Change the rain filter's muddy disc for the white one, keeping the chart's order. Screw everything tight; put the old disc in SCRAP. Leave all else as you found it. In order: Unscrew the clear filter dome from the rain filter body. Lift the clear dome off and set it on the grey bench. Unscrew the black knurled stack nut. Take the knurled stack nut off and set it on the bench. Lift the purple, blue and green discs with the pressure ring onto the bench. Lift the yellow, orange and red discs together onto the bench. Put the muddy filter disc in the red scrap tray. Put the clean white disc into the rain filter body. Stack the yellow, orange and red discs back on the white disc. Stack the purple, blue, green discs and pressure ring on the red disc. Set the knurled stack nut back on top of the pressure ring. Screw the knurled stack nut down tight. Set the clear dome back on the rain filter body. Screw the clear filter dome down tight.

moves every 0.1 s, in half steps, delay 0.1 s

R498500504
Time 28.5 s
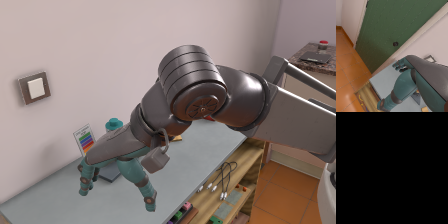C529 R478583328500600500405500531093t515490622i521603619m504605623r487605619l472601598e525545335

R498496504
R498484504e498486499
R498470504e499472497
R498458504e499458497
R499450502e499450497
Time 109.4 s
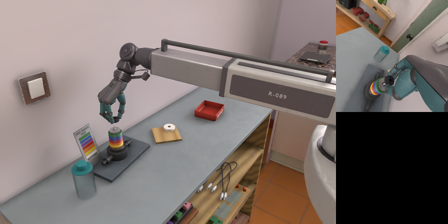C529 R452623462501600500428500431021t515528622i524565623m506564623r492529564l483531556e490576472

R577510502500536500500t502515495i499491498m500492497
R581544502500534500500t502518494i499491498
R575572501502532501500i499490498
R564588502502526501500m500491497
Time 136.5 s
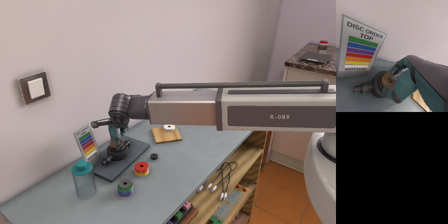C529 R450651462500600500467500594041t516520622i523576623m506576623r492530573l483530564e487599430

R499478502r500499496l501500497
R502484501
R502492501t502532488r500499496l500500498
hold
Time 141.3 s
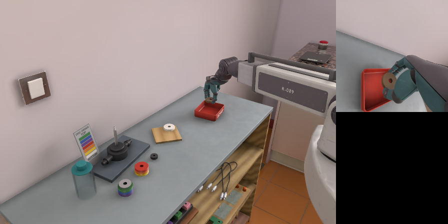C529 R550649547499600500468500595042t515519622i524576623m507576623r492529565l483531557e573596499

hold
R497500501
Rt500518496
R497502501
R497512501500504500500
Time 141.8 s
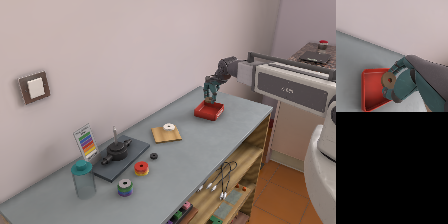C529 R550649547499600500468500595042t517519622i524576623m507576623r492529565l483531557e573596498

R499524502500508500500
R498540504499512497500
R498548504499512497500
R498550504501508498500
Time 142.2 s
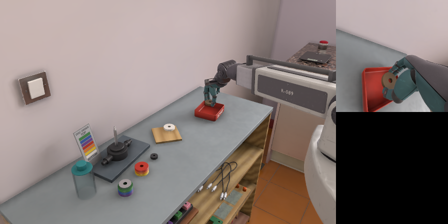C529 R550653547500600500473500596042t516519622i524576623m507576623r492529565l483531557e572600499

R499542502500504500500
R498532499
R498522499
R498518499
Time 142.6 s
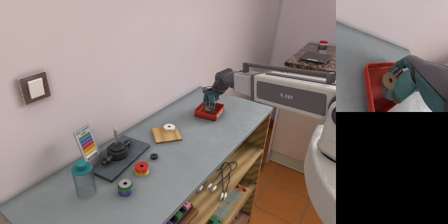C529 R550662547500600499477501597042t516519622i524576623m507576623r492529565l483531557e571607499

R499516502
hold
hold
R498502499
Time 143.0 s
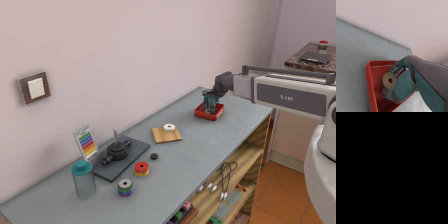C529 R550665547500600500476500597042t516519622i524576623m507576623r492529565l483531557e571610499

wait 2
Rt500511498i499495500m500494499
Rt500502500i500499500m500499500r500500499
Rt500499500i500501500m500501500r500499500l500500499
Rr499500500l499500500
Rt500499500i500501500m500501500r500501500l500500501
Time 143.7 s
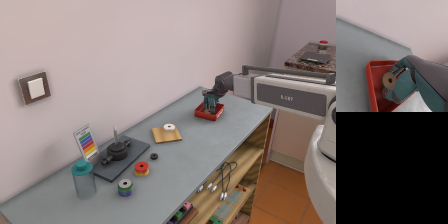C529 R550665547500600500477500597045t516517622i524577623m506577623r492528565l483531556e571610499

Rt500499500i500501500m500501500r500501500l500500501
Rt500497500i500503500m500503500l501500500
Ri500502500m500503500
R497494501t500497500i500501500m500503500
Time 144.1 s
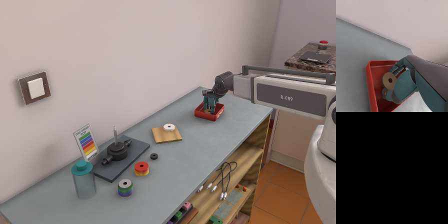C529 R550665547500600500477501597047t516516622i524579623m506579623r492529565l483531557e571610499

R497480501
R497460501r500500503l500500502
R498444499t499500500m500499500r499501507l500500509
R492436494i500501500m500499500l500500507
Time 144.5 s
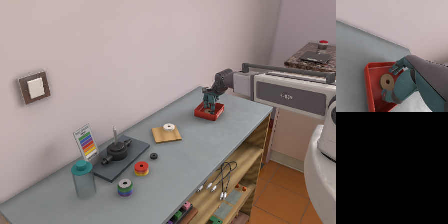C529 R550661547500600500476500597052t516514622i524580623m507581623r492529566l483531557e571606499

R475438483500496500500l499501509
R453448468500492500500i500502500m500501500r500501503
R429468450500490500500r500501503l500501506
R412484438500488500500t500498500i500502500m500502500r500501503
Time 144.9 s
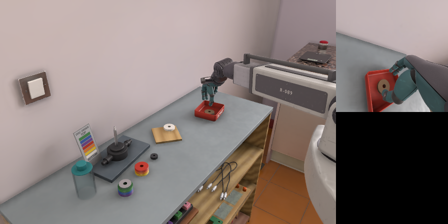C529 R545649544500600500474500597052t515514622i524581623m506581623r491530573l482531566e568596496

R406494432500486500500r500501503
R406500432500484500500i499502500m500502500r500500502l500501502
R407504431500484500500
R408510433499486502500t500498500i500502500m500502500
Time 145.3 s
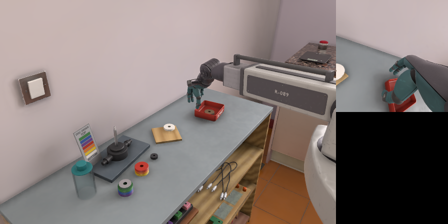C529 R527647530501600500465500594055t515512622i524583623m507583623r492532578l482532570e554594485

R410522434499486502500
R414534439499486502500m500502500
R424542446499486502500i500501500
R440544458497490501500
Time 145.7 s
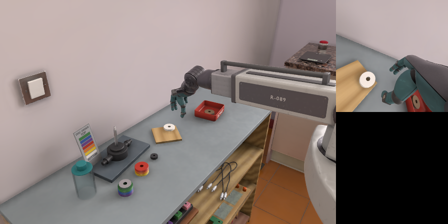C529 R508651517501600501455500590059t515511622i524584623m507585623r492531578l482532570e541598475

R467542475
R486534491500498500500
hold
hold
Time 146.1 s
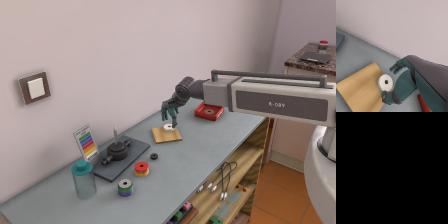C529 R500659510500600500451500587060t515511622i524585623m507585623r492531578l482532570e535605472

R500500500
hold
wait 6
R501500503
hold
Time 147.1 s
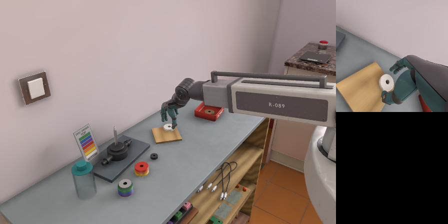C529 R500659510500600500451500587060t515511622i524585623m507585623r492531578l482532570e535605471

hold
hold
R500512504t500501500m500499500
R501522507t500506500i500497500m500497500r500500498l501500499
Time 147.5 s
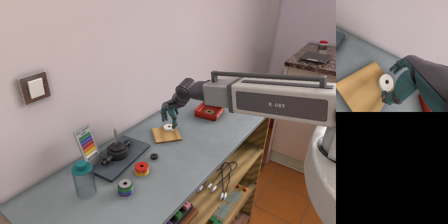C529 R500660511500600500451500587060t515511622i524585623m507585623r492531578l482532570e535605472

R499526506t500501500i500499500m500499500r500500499l501500500
R498522504t500504500i500498500m500498500
R499516502t500498500i500501500m499500500l500500501
Ri500501500
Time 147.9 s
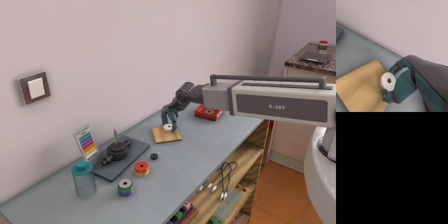C529 R500664512500600500451500587055t515514622i524583623m507583623r492531578l482532570e535609473

Rt499497500i500501500m500501500
hold
Rt499499501i500499500m500498500
Rt499502501i500496500m500495500
Rm500495500
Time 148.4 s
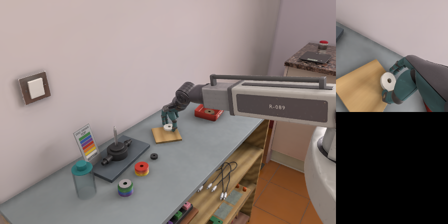C529 R500664512500600500451501587055t516513622i524584623m506583623r492531578l482532570e535609473

Rt499503500i500496500m500495500
Ri500496500m500495500
Ri500495500m500495500
Rt499503500i500495500m500495500
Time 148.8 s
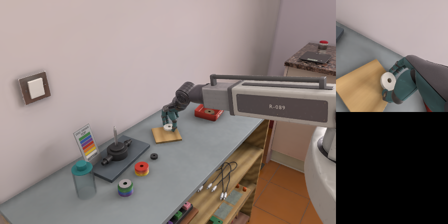C529 R500664511501600500451501587048t516515622i524578623m506576623r492531578l482532570e535609473

Rt499499500i500495500m500499500
Rt499500500i500499500m500499500
Rt500507500i499497500m500496499r500500499l501500500
Rt500515498i499494499m500492498r500499496l501500497
Rt501520496i499491499m500490497l502499496
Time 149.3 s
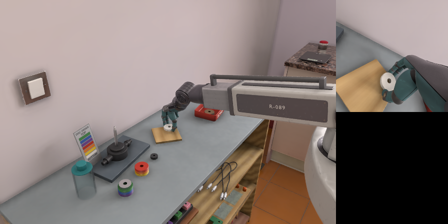C529 R500664512501600500451501587046t516514622i524575623m506574623r492531578l482532570e535609473

R499504502r500499496
R497492501t501520496i499490499m500491498r500499496l502500496
R497476501r500499496l501499496
R493462497r500499496l501499496
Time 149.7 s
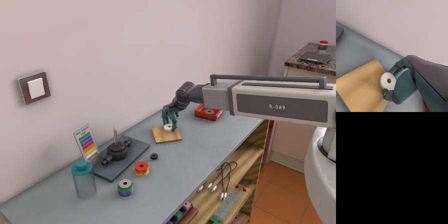C529 R500664512501600500451501587043t516516622i524574623m506573623r492530574l483531565e535608473

R487456489m500490497r500499496l501499496
R473454474r500499496
R457452459r500499496l501500498
R442446445r500499496l500501498
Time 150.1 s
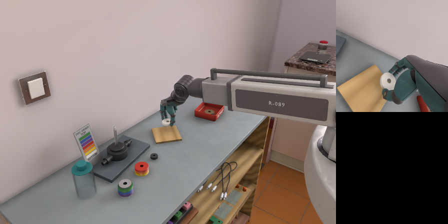C529 R498655509500600500451500587043t516516622i524574623m506573623r492529569l484530560e533601470

R435444437
R431444431t500520496r500500496l500501499
R431444431
R428444432
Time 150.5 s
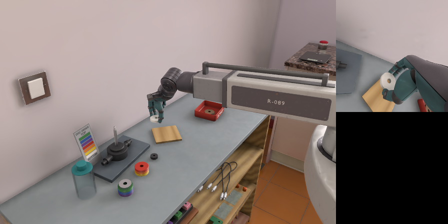C529 R485643496501600500451500587043t516516622i524574623m506573623r492528566l483531558e523592460

R430446433
R430444433
R428444432
R428448432499500502500
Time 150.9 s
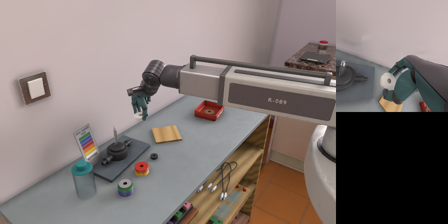C529 R470631481501600500451500587043t515516622i524574623m506573623r492528565l483531557e510582448

R428454432
R432476434
R440500440
R462522464
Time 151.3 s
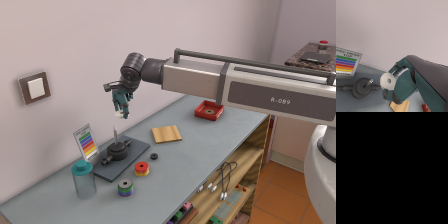C529 R455622467500600500451500587043t515516622i524574623m506573623r492528565l483531557e496574437

R483530485t502520496r499501498l501500500
R495520497t502517497i500492499m500492498
Rt502514497i500494499m500494498
hold
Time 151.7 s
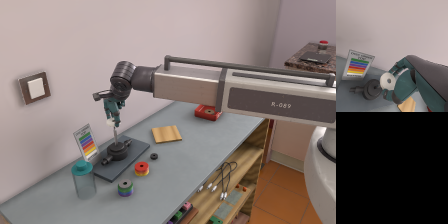C529 R450626461500600500451500587043t515516622i524574623m506573623r492529564l483531557e491578432

hold
Rt501516497i499492499m499492498
Rt501517497i499490499m499491498
Rt501519496m500490498
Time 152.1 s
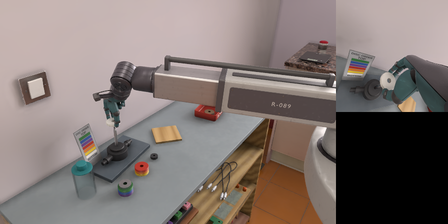C529 R450626461500600500451500587043t516516622i524575623m506574623r492529564l483531557e491578432

hold
Rm500490497
Rt500517497i499491499m500492498
R499502502t500514498i499493499m500493498
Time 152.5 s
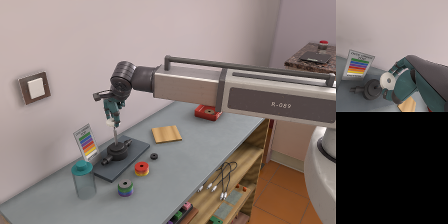C529 R450626462500600500451500587043t516516622i524574623m506573623r492529564l483531557e491578432

R502508505
R503516508
R501520507t501516497
R500520504t501518497i499492499m499492498
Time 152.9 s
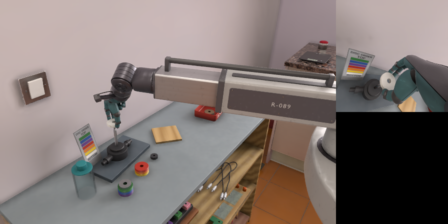C529 R450628462500600500451500587043t516516622i524574623m506573623r492529564l483531557e492579433

R499520502t501519496i498491499m499491497
R499522502t501520496i498490499m500490497
R500524500
R500526500
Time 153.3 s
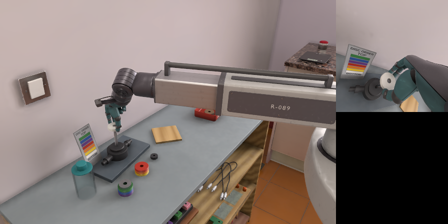C529 R450632463500600500451500587043t516516622i524574623m506573623r492529564l483531557e492583433

R499536502t501514497i500493499m500494498
R499546502
R499554502
R500552500i499493499
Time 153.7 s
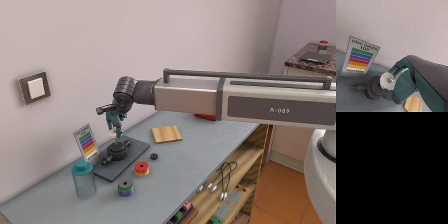C529 R450640463500600500451500587043t516516622i524574623m506573623r492529564l483531557e492589433

R500546500t501516497i499492499m500492498
R501536503t501518497i499491499m499491498
R501528503t501520496i499490499m499490498
R499520502
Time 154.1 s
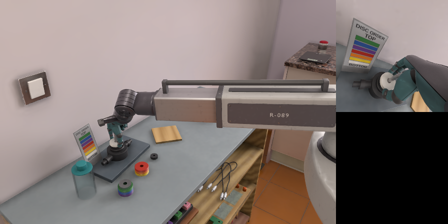C529 R450650462500600500451500587043t516516622i524574623m506573623r492529564l483531557e492598433

Rm500490497
R500504500t501514497i499493499m500493498
Rt501515497i499492499m500492498
Rt501517496i499491498m500491497
Rt501514497i499492499m500493498r500500499
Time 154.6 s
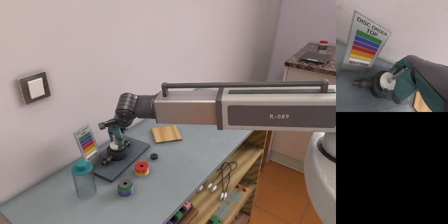C529 R451652462500600500451500587043t516516622i524575623m506573623r492529564l483531557e492600433

Rt500505500i500498500m500498500l500500501
R499502502t500499500i500501500m500501500r499500500l499500500
Rr499500500l501500500
Rt500499500i500501500m500501500r500500499l501500500
Rt500499500i500501500m500501500r501500500l501500500
Rt500497500i500503500m500503500
Rt500494500i500508500m500508500r500500503l500500502
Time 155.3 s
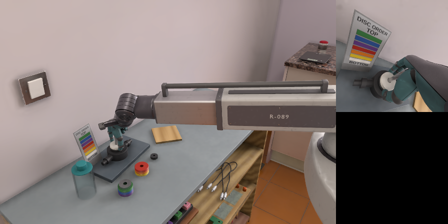C529 R451652462500600500451500587047t516514622i524577623m506576623r492529564l483531556e492600433

Ri500508500m500509500l500500509
Rt499497500r499501509l500500507
R499498502t499501500l500501509
R499484502i499500500r499501504
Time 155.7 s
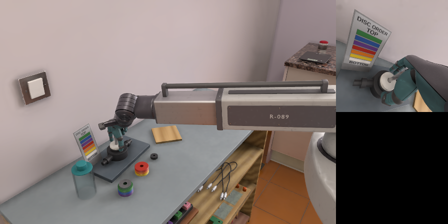C529 R450652462500600500451500587061t515509622i524585623m506584623r492529571l482531563e492600433

R499466502r500501503l500501505
R499448502r500501503
R499438502r500501503
R501434503l500501502
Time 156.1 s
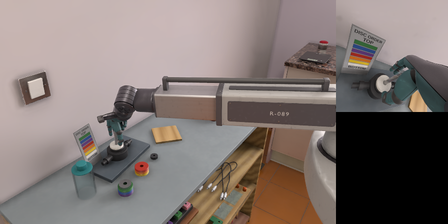C529 R450644462500600500451500587060t515510622i523585623m506585623r492531577l482531568e492594433

R501430503l500501502
R502430501498498499500
R504434495498494499500
R518444486500484500500
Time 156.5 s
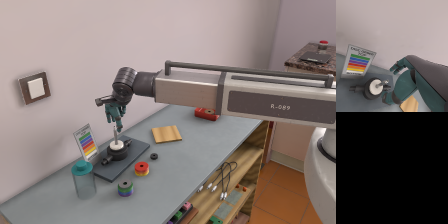C529 R451630462500600499450500587060t515510622i523585623m506585623r492531578l482532570e492582433

R530454475500474500500
R542468467500466500500
R545482462500464500500
R545506462500464500500
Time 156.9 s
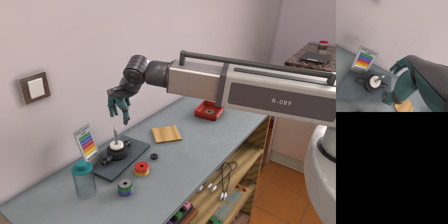C529 R458621456500600500434500575060t515510622i523585623m506585623r492531578l482532570e501574431

R544530464498464499500
R540562468498468499500
R537588469498470499500
R534600470500470500500
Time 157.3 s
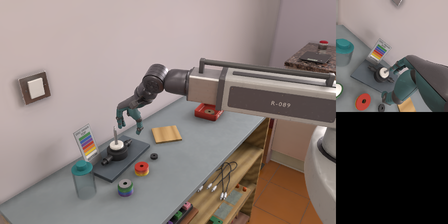C529 R467630449500600500418500557060t515510622i523585623m506585623r492531578l482532570e515579429

R536602471500470500500
R532592475498476499500
R526580479498480499500
R515562487498488499500
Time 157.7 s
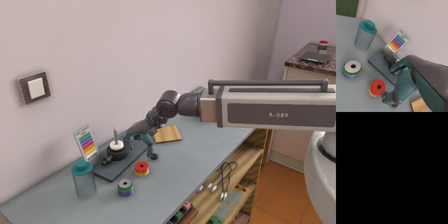C529 R474650442500600500408500540060t515510622i523585623m506585623r492531578l482532570e524595427

R507542495500494500500
R502520501
R499508502
hold
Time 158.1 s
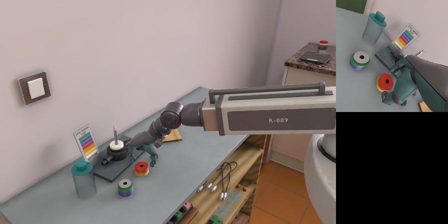C529 R475658441500600500407500536060t515510622i523585623m506585623r492531578l482532570e526603427

hold
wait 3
R498510504t500502500m501499499
R496522503t501508499i500497500m500496499r500500498l501500499
R496528503t500502500i500499500m500499500r500500499l500500501
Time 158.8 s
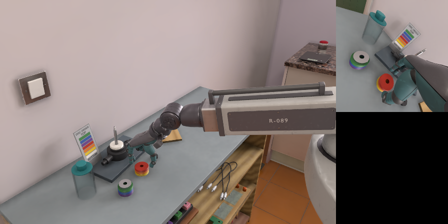C529 R475659441500600500407500536058t515511622i523585623m506584623r492531578l482532570e526603427

R497526501t500499500l500500501
R499516502
hold
hold
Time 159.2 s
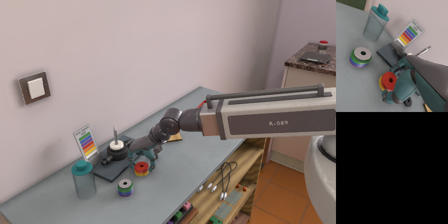C529 R475663441500600500407500536056t515512622i523584623m506584623r492531578l482532570e525607427

hold
R499506502
R499514502
R499516502
R499516502
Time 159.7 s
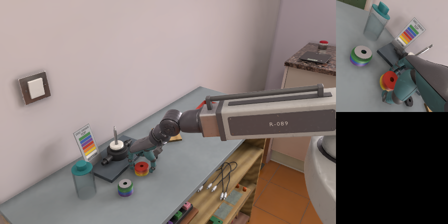C529 R475665441500600500407500536057t515512622i523584623m506584623r492531578l482532570e525609428

hold
hold
hold
Rt500502500i500497500m500496500
Rt500504500i500496500m500495500
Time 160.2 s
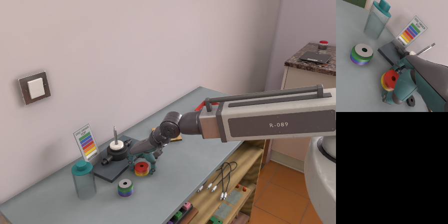C529 R475666441500600500407500536057t515512622i523584623m506583623r492531578l482532570e525610428

Ri500496500m500495500
Rt500503500i500496500m500494500
Rt500502500i500496500m500494500
Rt500502500i500496500m500494500
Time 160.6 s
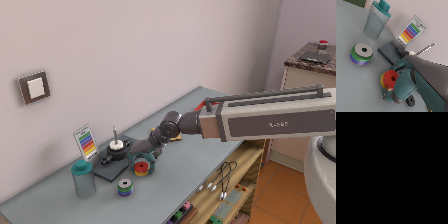C529 R475666441500600500407500536047t515515622i523579623m506577623r492531578l482532570e525610428

Rt500498500i500495500m500499500
Ri500494500
Rt500501500i500499500m500498499
Rt500510499i500498500m500494499r500499499l501500499
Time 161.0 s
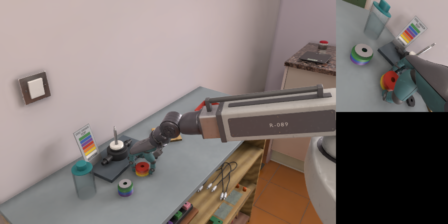C529 R475666442500600500407500536046t515513622i523574623m506575623r492531578l482532570e525610428

Rt501518497i500495499m500491498r500499496l502499496
Rt501520496i499492499m500490498
R497494501i499491499m500490497r500499496l502499496
R497480501t501519496i499490499m500489497r500499496l502499496
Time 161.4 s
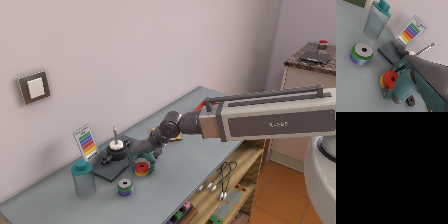C529 R475666441500600500407500536043t515516622i524574623m506574623r492530575l483531567e525610428

R496464505r500499496l501499496
R494454508r500499496l501499496
R487442514t502520496r500499496l501500497
R477426520r500499496
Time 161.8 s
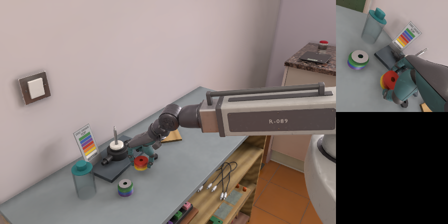C529 R474658442500600500407500536042t515516622i524574623m506573623r492529571l484530562e525605428

R470412525r500499496l500501498
R466406528
R466402530r500500496l500501498
R465400532
